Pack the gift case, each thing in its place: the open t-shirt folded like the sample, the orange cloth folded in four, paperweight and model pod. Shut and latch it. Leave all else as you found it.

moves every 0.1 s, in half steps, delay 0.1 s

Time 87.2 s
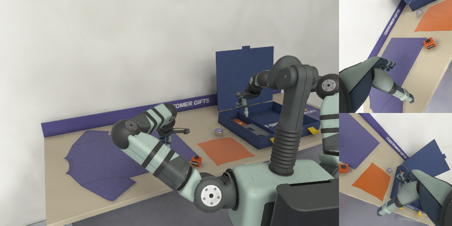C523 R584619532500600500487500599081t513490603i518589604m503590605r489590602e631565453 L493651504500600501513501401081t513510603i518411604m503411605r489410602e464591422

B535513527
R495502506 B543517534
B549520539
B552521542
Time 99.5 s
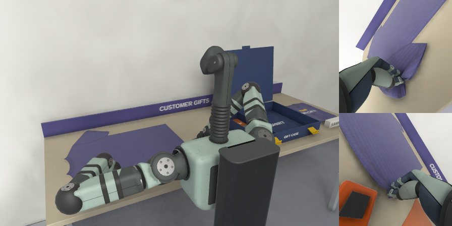C523 R530699564500600500430500572001t513531606i518544606m503544606r489539603e595598543 L432699490500600500541500409000t513471605i519459605m506459605r490462603e422636404

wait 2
R503502499 L502494501
R502496501 L500482504
R501490503 L497468510
R501484503 L496458512
R501480503 L494454515
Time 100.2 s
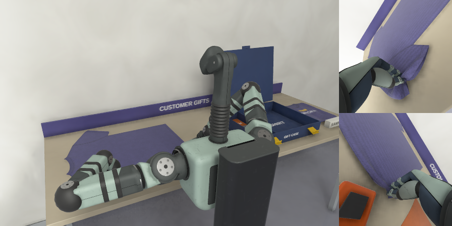C523 R530698565500600500430500572001t513531606i518544606m503544606r489539603e595598543 L431696491500600500541500409000t513471605i519459605m506459605r490462603e421634406

R500482504 L493454517
R499484506 L492456520
R500484509 L491456522
R500484509 L490456524
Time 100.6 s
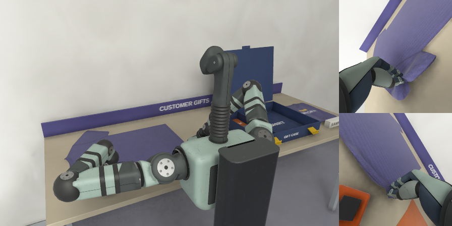C523 R530694566500600500430500572001t513531606i518544606m503544606r489539603e596595541 L430687495500600500541500409000t513471605i519459605m506459605r490462603e420628410

R498486508 L491458525
R497488510 L490460528
R497488510 L489462530
R499488511 L489464530
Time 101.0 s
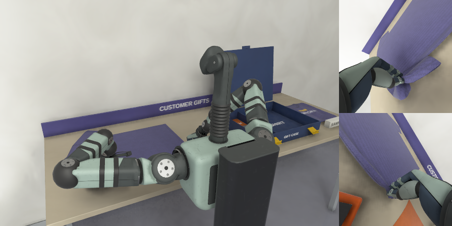C523 R529692568500600500430500572001t513531606i518544606m503544606r489539603e596594541 L427679501500600500540500409000t513470605i519459605m506459605r490462603e419620415

R499488511 L489466530
R497490510 L488468532
R496492512 L487472534
R496492512 L487476534
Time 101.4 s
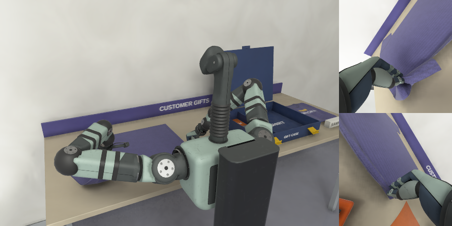C523 R528689570500600500430500572001t513531606i518544606m503544606r489539603e596593540 L424672508500600500540500409000t513470605i519459605m506459605r490462603e419612421

R496492512 L486476536
R496492512 L485476537
R497494514 L485478537
R496494516 L484480539
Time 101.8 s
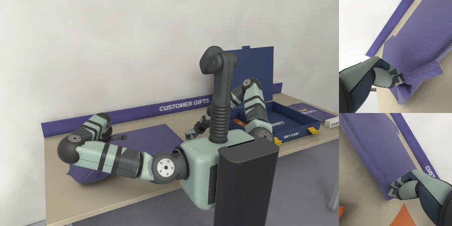C523 R527688573500600500430500572001t513531606i518544606m503544606r489539603e595593540 L421667515500600500540500409000t513470605i519459605m506459605r490462603e420606427

R494494515 L483482541
R494494515 L482484543
R495496513 L483484541
R498496512 L487488534
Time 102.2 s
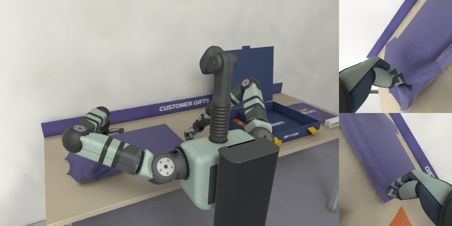C523 R525687577500600500431500572001t513531606i518544606m503544606r489539603e594593540 L417664524500600500540500409000t513470605i519459605m506459605r490462603e422601435

R498496508 L491492525
R500498504 L498496512
hold
L501498498
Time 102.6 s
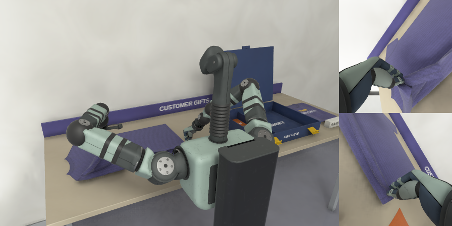C523 R524686579500600500431500572001t513531606i518544606m503544606r489539603e593593540 L414662530500600500540500408000t513470605i519460605m506459605r490462603e423599441

hold
hold
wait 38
R501500503 L498502508
R499502506 L493506517500498500500
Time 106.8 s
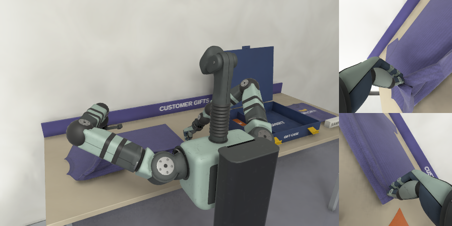C523 R524687579500600500431500572001t513531606i518544606m503544606r489539603e593593541 L414662530500600500540500409000t512470605i519460605m506459605r490462603e423599440

R497504510 L489514530
R495506513 L484518539
R496506516 L483522541
R497506514502498501500 L484522539
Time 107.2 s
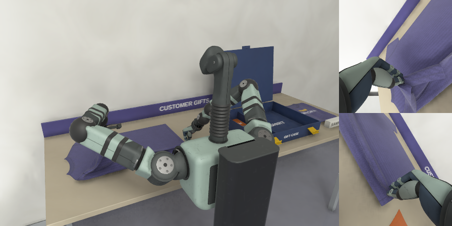C523 R524687581500600500431500572001t513531606i518544606m503544606r489539603e591594541 L411665536500600500541500409000t512470605i519460605m506459605r490462603e424599447

R496506512 L485524537502500501500
R497506510 L485524537
R497506510 L485526537
R497506510 L486528536
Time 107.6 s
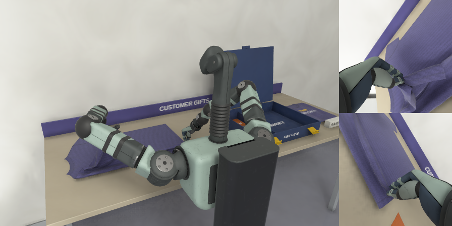C523 R522689584500600500430500571001t513531606i518544606m503544606r489539603e590596542 L407671544500600500541500409000t512470605i519460605m506459605r490462603e426602456

R497508510 L487530534
R498508508 L487530534
R498506508 L485532533
R498506508 L486534531
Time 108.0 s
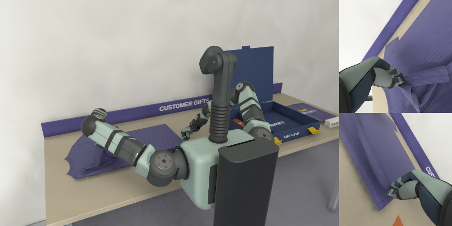C523 R521691586500600500430500571001t513531606i518544606m503544606r489539603e588598543 L404677552500600500541500409000t512470605i519460605m506459605r490462603e428606464

R499508506 L489536530
R499510506 L489536530
R499508506 L490538528
R500508504 L491538527
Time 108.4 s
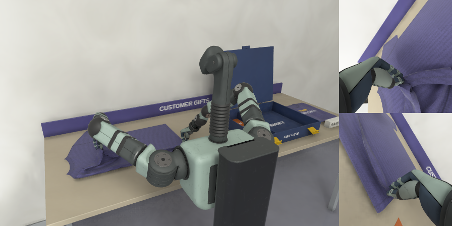C523 R521693588500600500430499571001t513531606i518544606m503544606r489539603e587600544 L401685559500600500541500409000t512470605i519460605m506459605r490462603e431612473

R501506503 L492532520
R501506503 L495522513
L499510506
hold
